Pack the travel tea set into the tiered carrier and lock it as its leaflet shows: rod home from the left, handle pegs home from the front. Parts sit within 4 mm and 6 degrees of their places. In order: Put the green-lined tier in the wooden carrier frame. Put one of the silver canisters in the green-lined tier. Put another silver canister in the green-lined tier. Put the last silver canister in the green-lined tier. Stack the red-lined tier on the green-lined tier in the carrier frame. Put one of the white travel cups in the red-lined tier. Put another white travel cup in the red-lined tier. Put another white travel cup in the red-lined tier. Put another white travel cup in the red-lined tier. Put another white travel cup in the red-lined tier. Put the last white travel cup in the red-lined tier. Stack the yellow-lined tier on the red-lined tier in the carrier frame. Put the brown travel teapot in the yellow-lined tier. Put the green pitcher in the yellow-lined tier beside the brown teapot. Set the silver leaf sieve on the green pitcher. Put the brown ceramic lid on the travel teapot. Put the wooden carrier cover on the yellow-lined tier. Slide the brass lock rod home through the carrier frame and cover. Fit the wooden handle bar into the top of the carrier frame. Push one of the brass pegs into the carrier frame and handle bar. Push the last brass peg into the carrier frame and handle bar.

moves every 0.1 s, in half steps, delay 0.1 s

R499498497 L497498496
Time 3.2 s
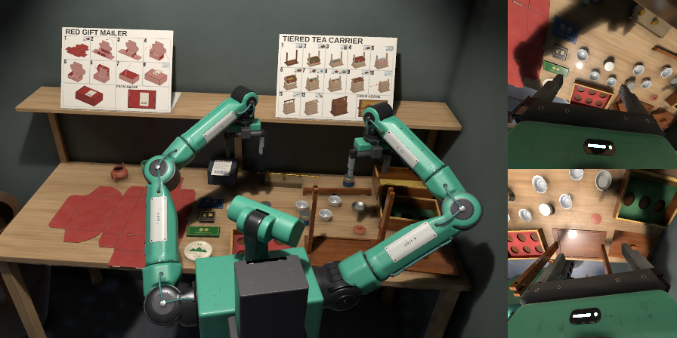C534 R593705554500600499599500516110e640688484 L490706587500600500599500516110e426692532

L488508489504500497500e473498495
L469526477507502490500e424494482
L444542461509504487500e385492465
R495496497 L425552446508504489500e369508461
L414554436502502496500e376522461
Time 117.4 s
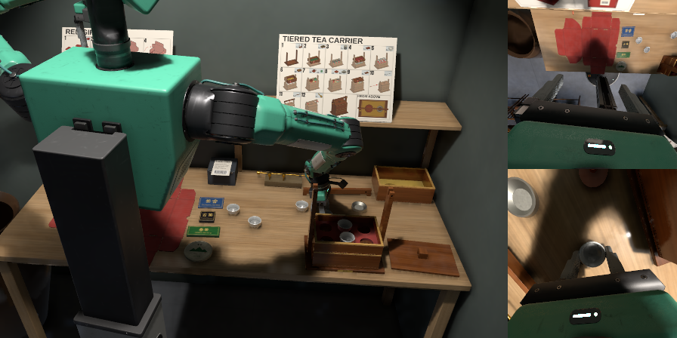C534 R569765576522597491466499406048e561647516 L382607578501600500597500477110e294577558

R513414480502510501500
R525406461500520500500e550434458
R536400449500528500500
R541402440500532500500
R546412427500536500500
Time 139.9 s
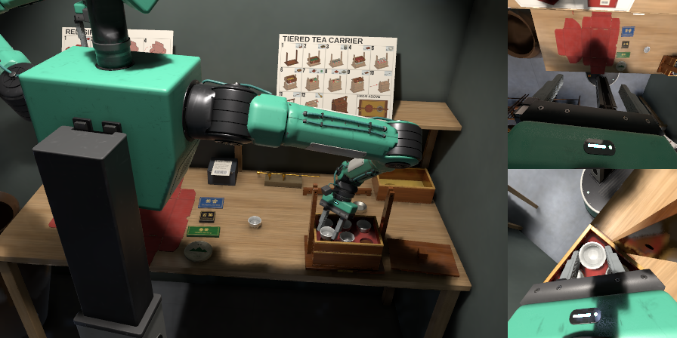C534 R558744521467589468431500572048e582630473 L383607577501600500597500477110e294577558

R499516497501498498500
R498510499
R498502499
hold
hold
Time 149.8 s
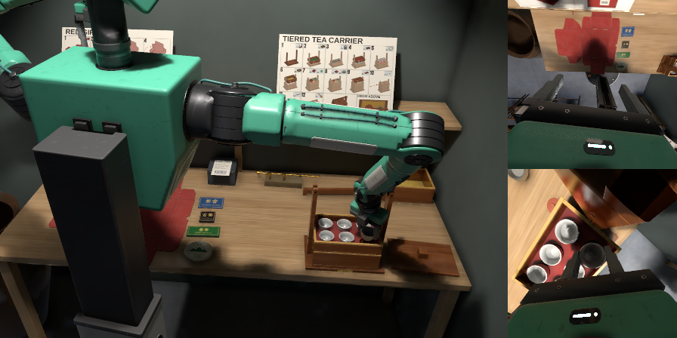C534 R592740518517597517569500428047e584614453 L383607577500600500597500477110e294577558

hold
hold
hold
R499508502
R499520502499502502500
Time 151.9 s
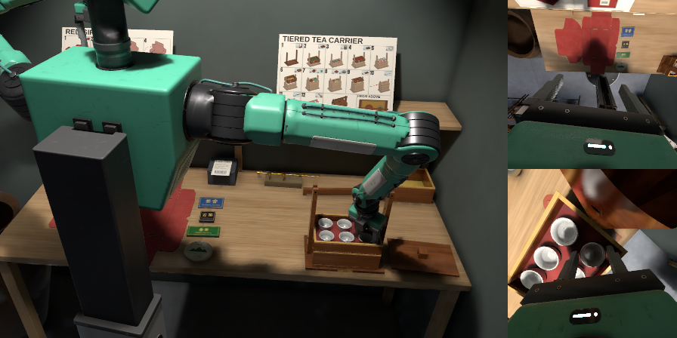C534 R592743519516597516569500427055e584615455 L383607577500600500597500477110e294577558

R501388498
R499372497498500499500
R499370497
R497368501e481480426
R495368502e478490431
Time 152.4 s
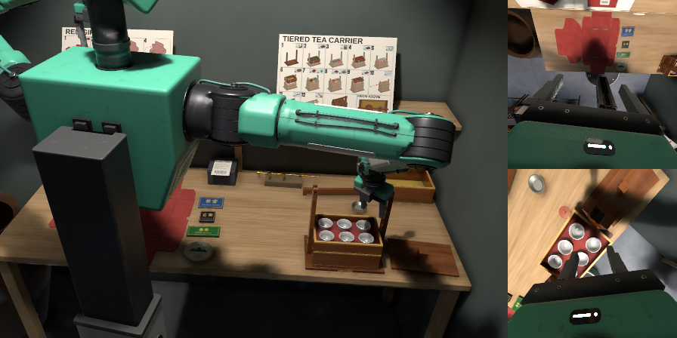C534 R592707519516597516569500428055e580606433 L383607577500600500597500477110e294577558

R473380508e483496452
R439400520e491500479
R410420529
R393434534500502500500
R388442535
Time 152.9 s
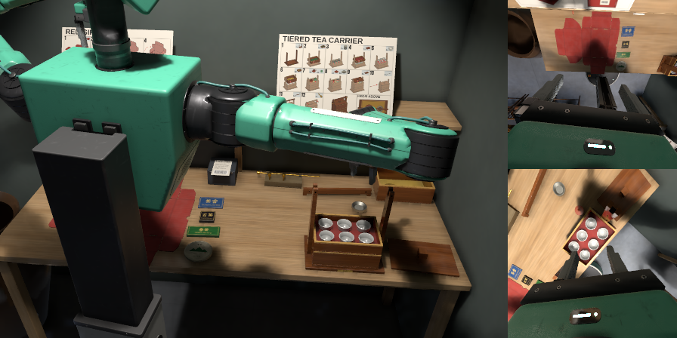C534 R572684526516597516569500427055e579606428 L383607577500600500597500477110e295577558

R387444537
R385442536
R386444534
R386444534502500501500
R388444535
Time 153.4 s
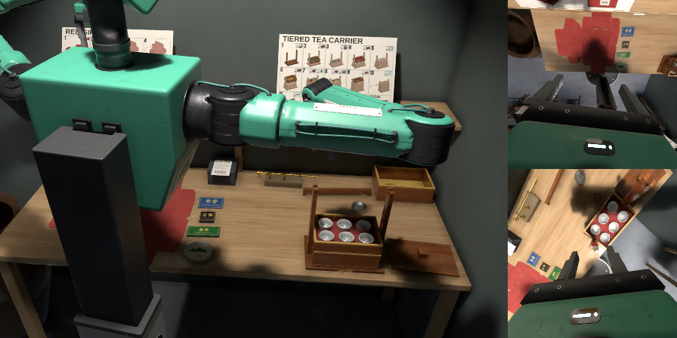C534 R542669536517597516569500427055e584608448 L383607577500600500597500477110e295577558

R386444534e512492626 Le502498501
R386444534
R386442534
R386444534
R385444533e468468653
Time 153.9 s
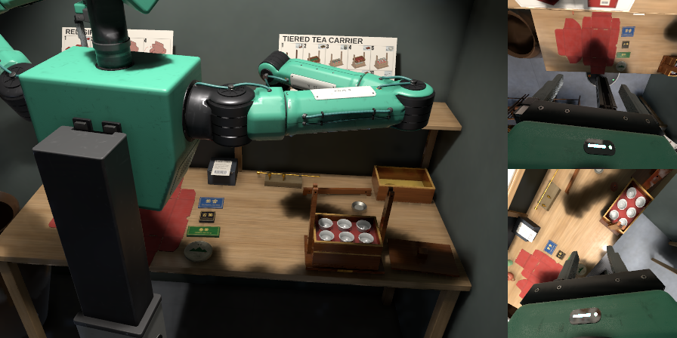C534 R512654545517597515569500427055e583604485 L383607577500600500597500477110e294577558

R387444533e448458652
R387444533e440456642
R387444533501500503500
R387444533
R387444533e409450610
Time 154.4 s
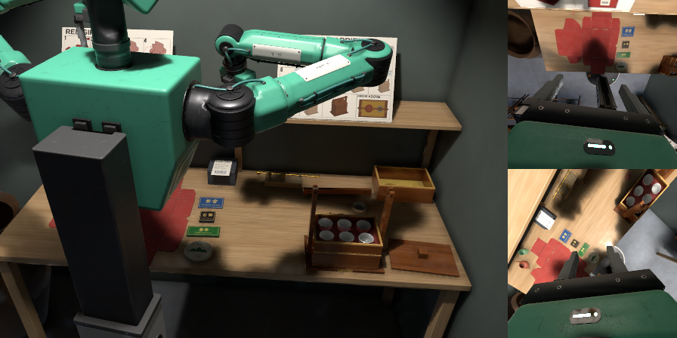C534 R482639555517597515569500427055e565592523 L382607577500600500597500477110e294577558

R390444532e403422588
R394446529e405424572
R407452525e415448557
R431464518
R460478510
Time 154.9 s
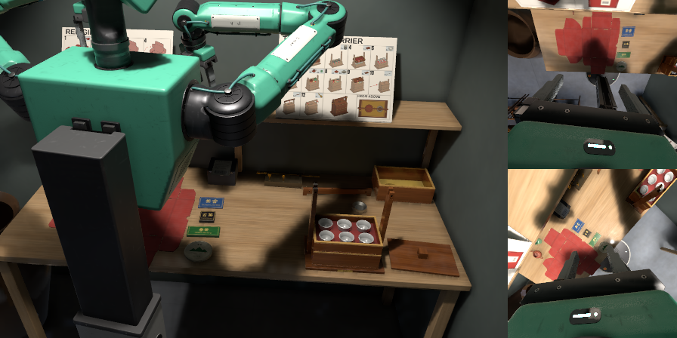C534 R459628562517597515568499427055e541576541 L382607577501600500597499477110e294577558

R486490504
hold
hold
hold
hold
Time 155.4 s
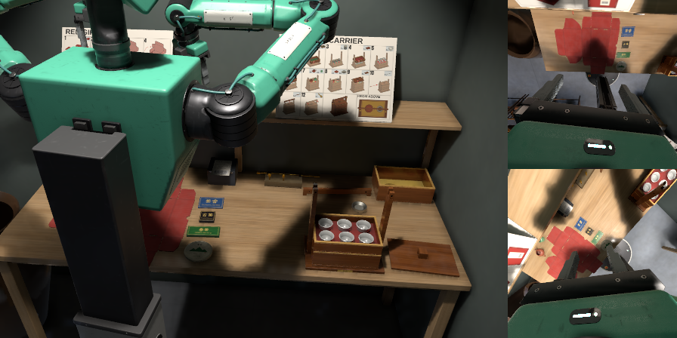C534 R457627563517597516569500427055e539576542 L382607577501600500597499477110e294577558

hold
R503500495
hold
hold
hold
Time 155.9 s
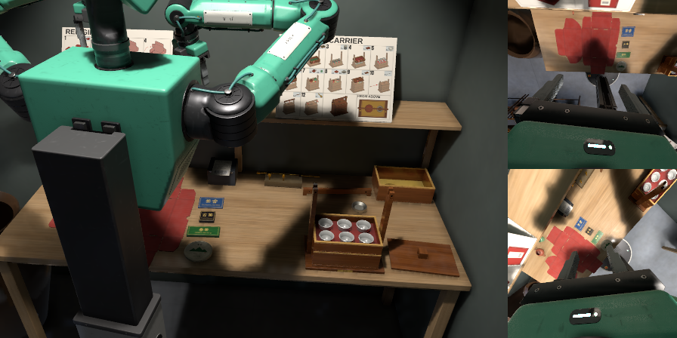C534 R457627563517597516569500427055e539576542 L382607577501600500597499477110e294577558

hold
hold
B501494499
B503482498
B506469497
B508458495
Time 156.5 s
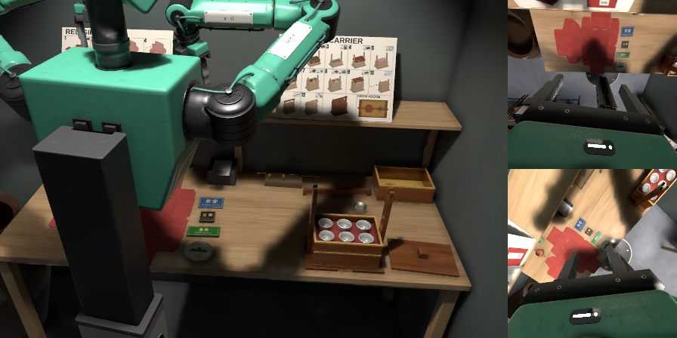C534 R462627562517597516568499427055e547576541 L388607577501600500597499477110e303576558

B509450493
B510442492
B510438492
B511436492
B511438492
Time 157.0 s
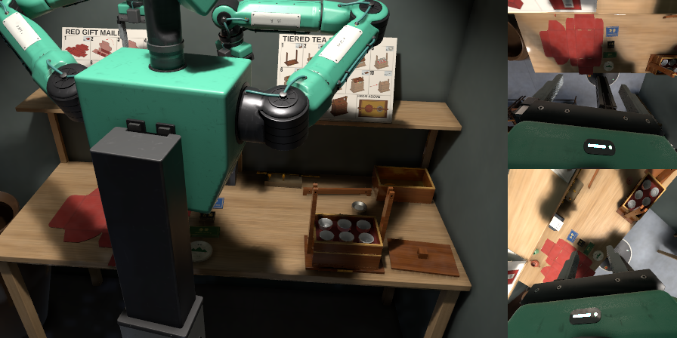C534 R499627559517597515566500425055e580576536 L425607576501600500597499474110e336577560

B510442493
B509447493
B508456494
B506467496
B504479497
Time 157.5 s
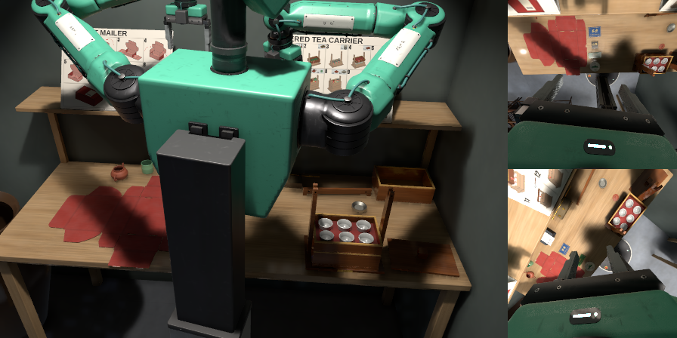C534 R529627556517597515564500424055e608576531 L455607575500600500596500472110e365577560

B502491499
hold
hold
hold
hold
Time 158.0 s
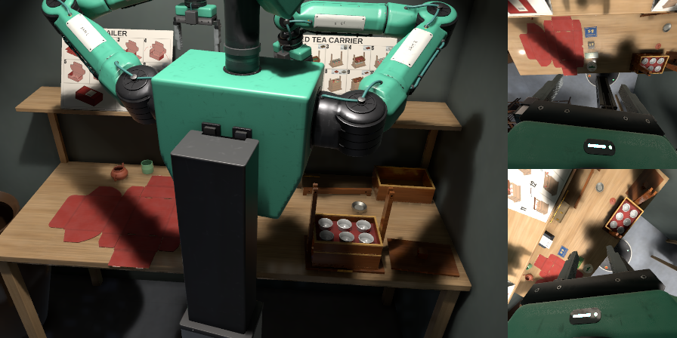C534 R529627556518597515564500423055e610576531 L455607575501600500596499472110e367577560

hold
hold
hold
hold
hold
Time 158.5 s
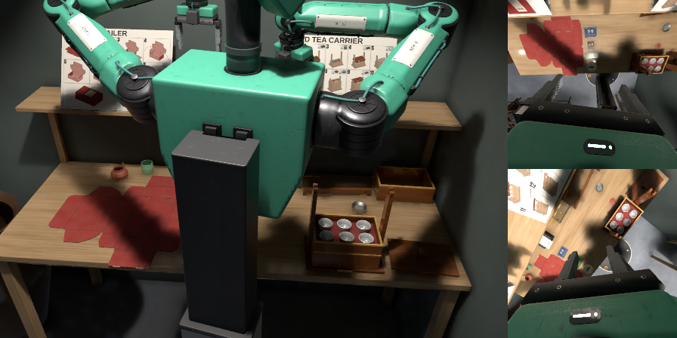C534 R530627556517597515564500423055e611576530 L456607575501600500596499472110e367577560

R502502496 L502502496
R504510497e502514501 L504510497e503512504
R504518497e500524500 L505518496e504522502
R502526496e500532500 L502524496e504530502
R500532496e500536500 L502530496e504534502
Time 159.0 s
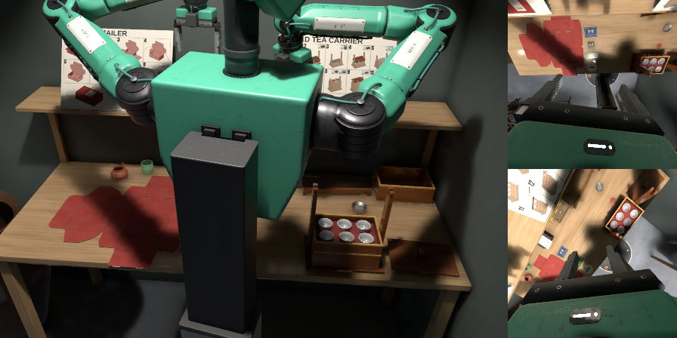C534 R530631556517597515564500423055e611580531 L456611575501600500596500472110e367581560

R500540496e502542501 L500538496e503540504
R502546496e501546503 L500546496e501544503
R502548496e501546503 L501548498e501544503
R502542496e502544501 L502542496e503542504
R501536498e500542500 L502536496e504538502
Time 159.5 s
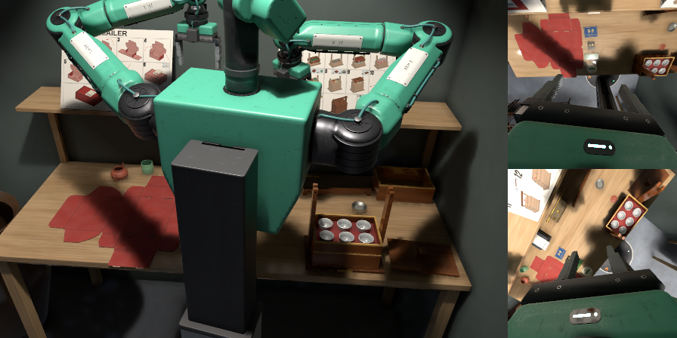C534 R530643556518597515564500423055e611591531 L456623575501600500596499472110e367592560

R502540496e500544500 L502538496e504542502
R502542496e500546500 L502540496e503544504
R502542496e502546501 L502542496e503544504
R501538498e500544500 L502538496e504540502
R502538496e500544500 L502538496e504542502
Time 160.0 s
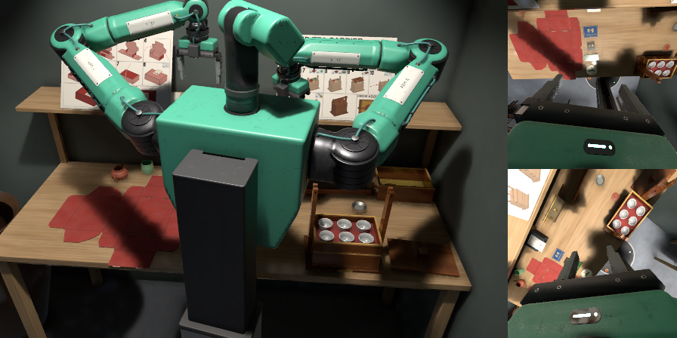C534 R530654556518597515564500423055e611602531 L456634575501600500596499472110e367603560

R502542496e500546500 L502542496e503544504
R502540496e502544501 L502540496e503542504
R502538496e500542500 L502536496e501540503
R500538496e500542500 L502538496e502540501
R500542496e500544500 L502540496e502544501
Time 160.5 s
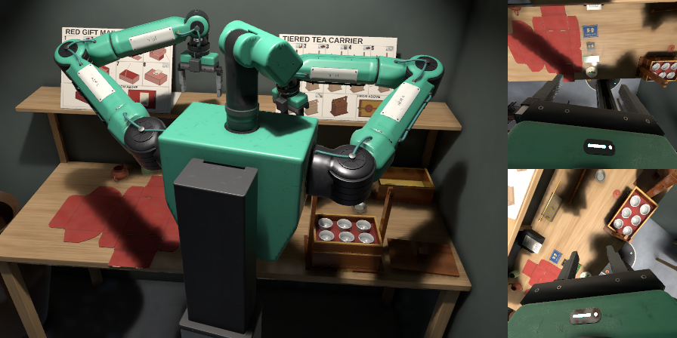C534 R530665556518597515564500423055e611614531 L456645575501600500596499472110e367614560

R501544498e500548500 L501544498e503546504
R501540498e502546501 L501540498e503544504
R501538498e500542500 L502538496e501542503
R502540496e500544500 L500540496e502542501
R502542496e502546501 L500542496e502544501
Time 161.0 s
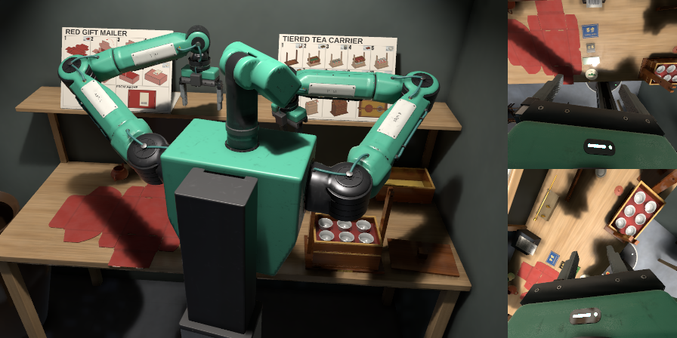C534 R530677556518597515564500423055e611625531 L456658575501600500596499472110e367626560

R502540496e500544500 L502538496e503542504
R502538496e500542500 L502538496e503540504
R502536496e500540500 L502536496e504538502
R501538498e500542500 L501536498e504540502
R501540498e500544500 L501538498e504542502
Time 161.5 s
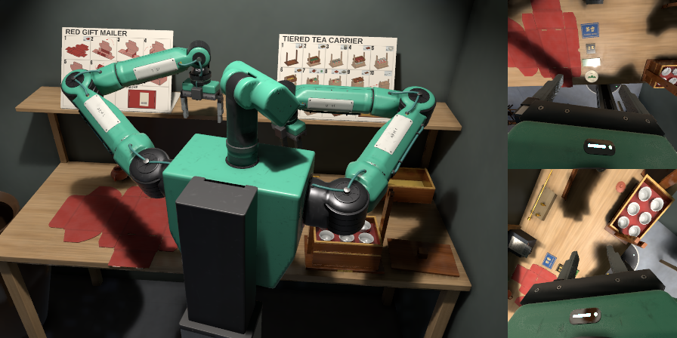C534 R530688556518597515564500423055e611636531 L456668575501600500596499472110e367637560

R501542498e500546500 L502542496e503544504
R502542496e502546501 L502542496e501544503
R500540496e500544500 L502540496e501542503
R500538496e500542500 L501538498e502542501
R501538498e500544500 L502538496e504542502
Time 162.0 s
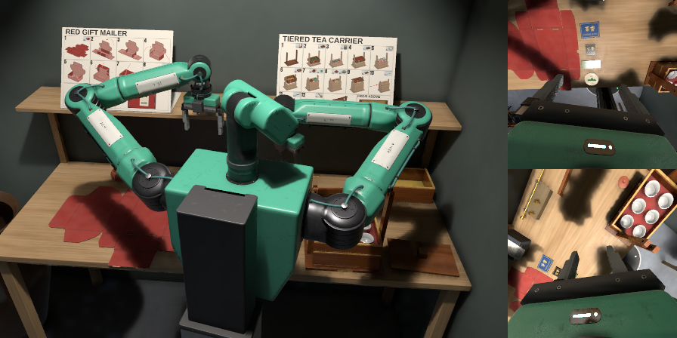C534 R530699555517597515564500423055e611648531 L456679575501600500596499472110e367648560

R501536498e500544500 L502534496e504542502
R501528498e501538498 L501528498e504536502
R502520496e501528498 L501520498e502528501
R502512496 L500512496e502514501
L500506496e501508503
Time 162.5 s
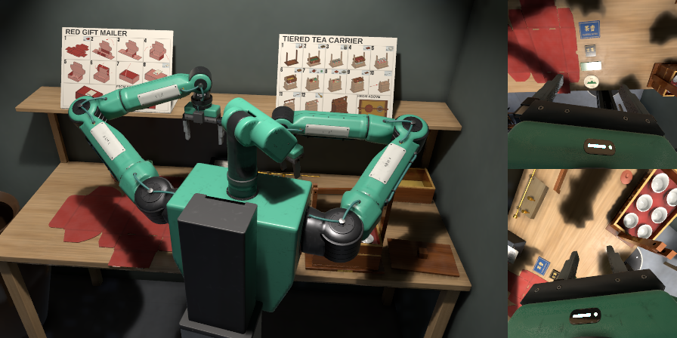C534 R530707556518597515564500423055e611656530 L456687575501600500596499472110e367656560

hold
hold
hold
R529510509504506500475
R561520521508510502500
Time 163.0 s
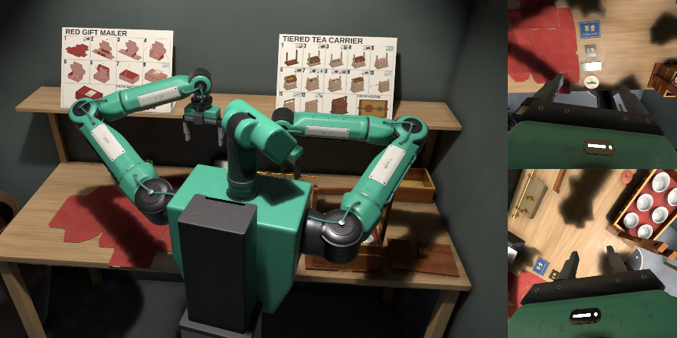C534 R534708557518597516562502422036e612656529 L455687575501600500596499472110e367657560

R592530531512516502500
R610536536513520500500
R617538540515520501500
R618540543517522502500
R618538543517522502500e559538427
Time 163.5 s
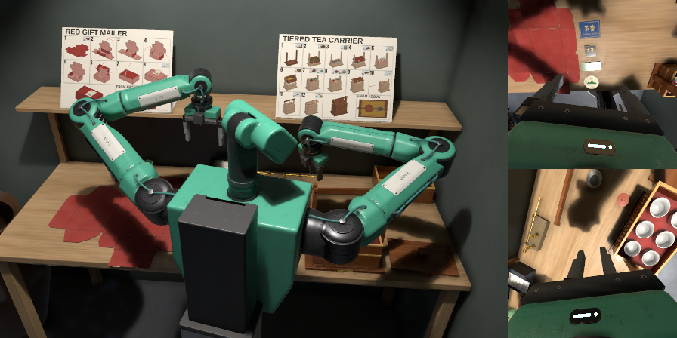C534 R560718567519595524549512413030e632667513 L456687575501600500596499472110e367657560

R618538543516522500500e550532432
R616536542516522500500
R616538542518522501500
R619538541517522502500
R617536540517522502500
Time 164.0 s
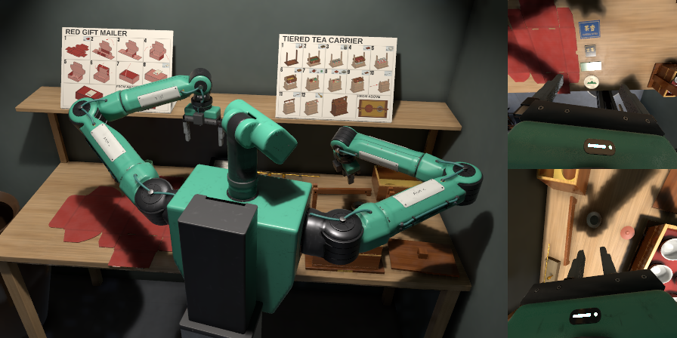C534 R594729580524591534528527408030e643677495 L456687575501600500596499472110e367657560

R618538543518522501500
R617538545518522501500
R618538543515522501500e511518472
R618536543515522501500
R618536543518522501500
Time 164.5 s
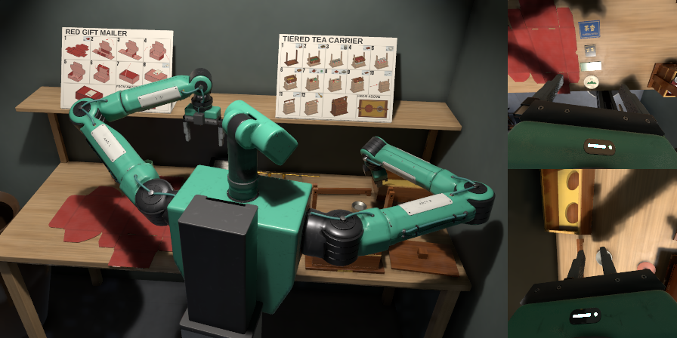C534 R623739590530587540510539408030e647684486 L456687575501600500596499472110e367658560

R613536543518520501500
R613536543518520501500
R606532539515520501500
R585526532512516502500
R557516524509510500500
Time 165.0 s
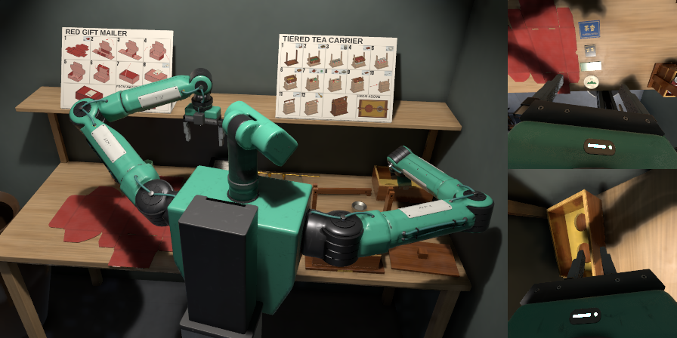C534 R653750601537581545492551415030e647690486 L456687575501600500596500472110e367657560

R529506513
R507500504503502499500
hold
hold
hold
hold
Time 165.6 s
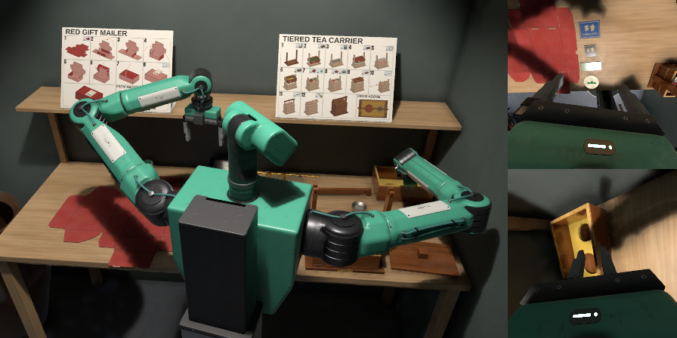C534 R656750603538580546491553415030e647691487 L456687575501600500596500472110e367657560

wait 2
R496504500492500502500e493494521
R494512503483500502500
R493518505478500502500
R491520504478500504500
R494514503478500504500
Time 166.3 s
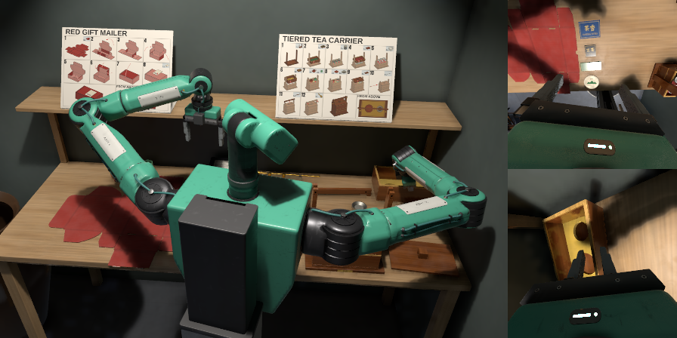C534 R654754604536587534490540409030e644690494 L456687575501600500596500472110e367657560

R496514500478500502500
R496514498481500501500
R498514499481500501500 L499498497
R498512499481500501500
R498512499483500502500
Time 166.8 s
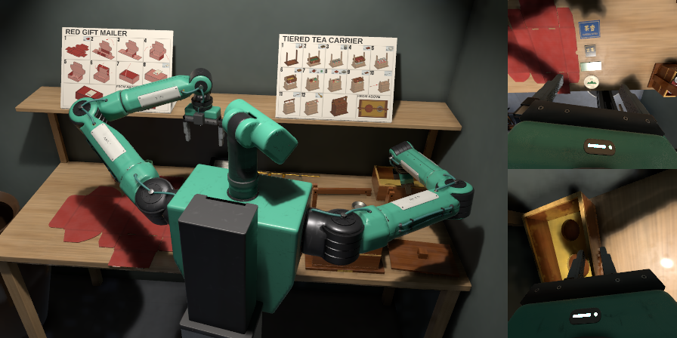C534 R654758604534592517490522403030e640690503 L456687575501600500596500472110e367657560

R499512497484500500500
R499510497484500500500
R498510499484500500500
R499510497483500502500
R499510497484500500500
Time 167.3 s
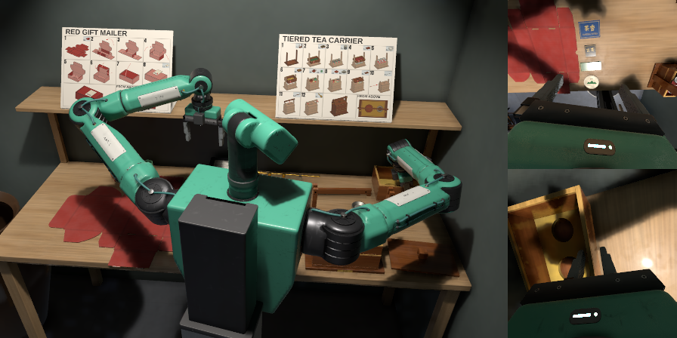C534 R654762604533594504490508401030e635691511 L456687575501600500596500472110e367657560

R499508497487500500500
R499504497491500500500
hold
hold
R499498497502500501470
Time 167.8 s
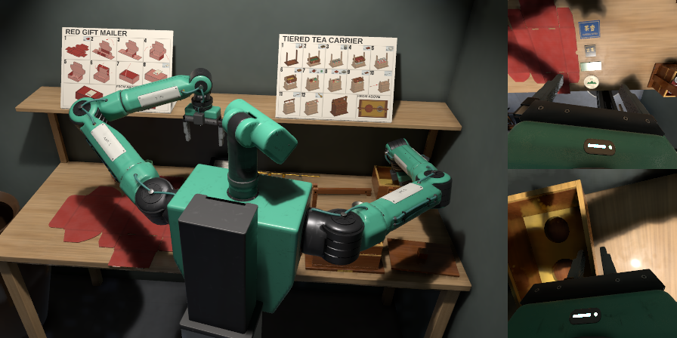C534 R654763604533594496490499400030e632692515 L456687575501600500596500472110e367657560

hold
hold
hold
hold
hold
R498472495503500499500
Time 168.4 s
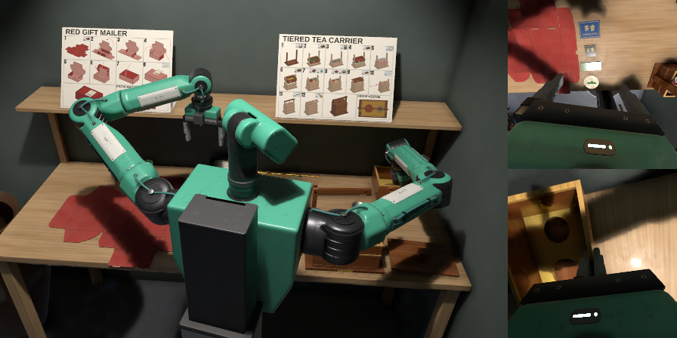C534 R654763604532595496490500400007e633692515 L456687575501600500596500472110e367657560

R495448484508500498500
R485440460522500496500
R468448433534500496500
R452442424528502499500
R432434432514504503500e528474435
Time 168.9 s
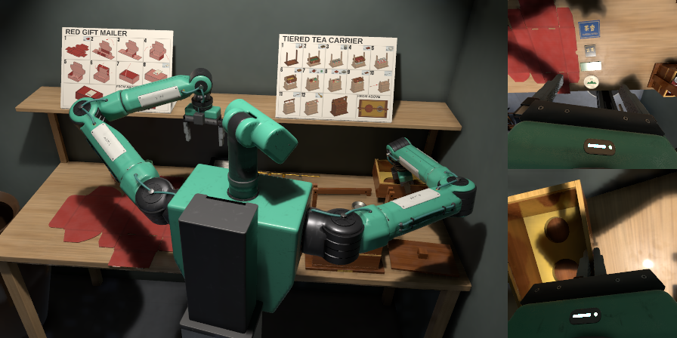C534 R648751591535593513490517402007e644686494 L456687574501600500596500472110e367657560

R416434446501504503500e510470469
R407440450495504502500
R400452449490502502500
R396456449488500501500
R396468444489498499500
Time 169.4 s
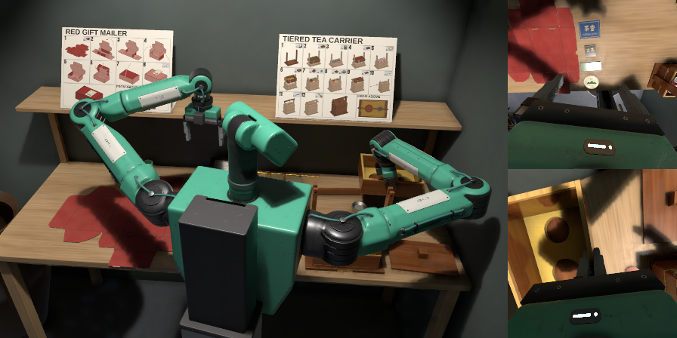C534 R621736576534594505487510401007e645680491 L456687575501600500596500472110e367658560

R398468441491498500500
R401462435491498500500
R408456435493498501500e491474516
R412454435495498502500e492472514
R416458437495498502500e486454517
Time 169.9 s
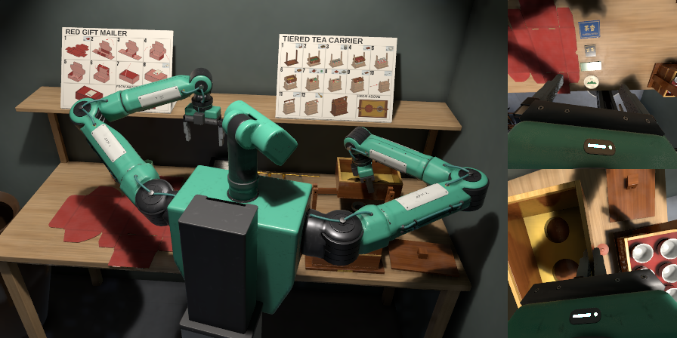C534 R599728560534594499489503401007e644674494 L456687575501600500596500472110e367657560

R432468450496498500500e486458517
R452476467496498500500e487464516
R475486484e489478512
Re495490504
hold
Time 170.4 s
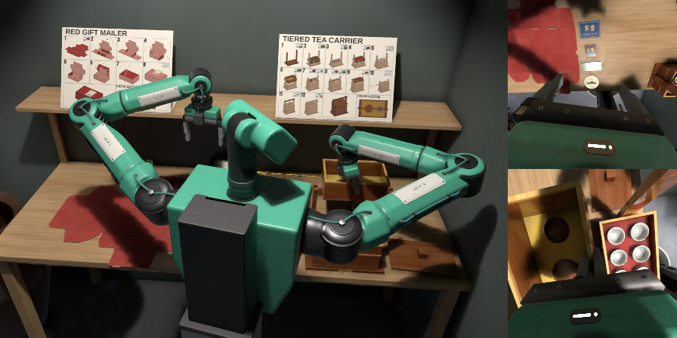C534 R588723553534594495491498400007e641667497 L456687575501600500596499472110e367657560

hold
R498496499
R495496504 B499500498
R493496510504498500500 B498499496
R491496518 B496499493
R488496523503496499500 B494499490
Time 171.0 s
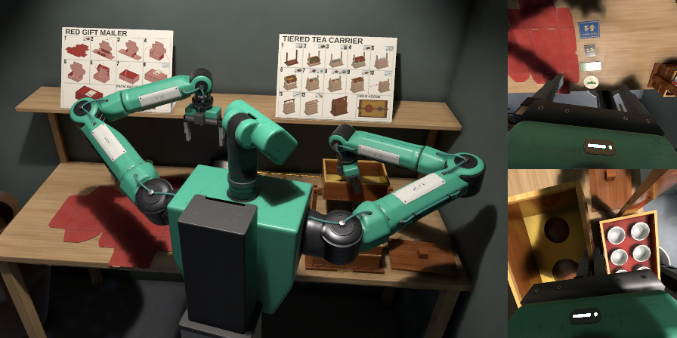C534 R588723553533594496490499400007e641666496 L457687574501600500596499471110e368657561

R484496530503494499500 B492499488
R480494537503494499500 B491499485
R477494542503494499500 B490499483
R474496548503492499500 B489499481
R472496553503492499500 B488498480
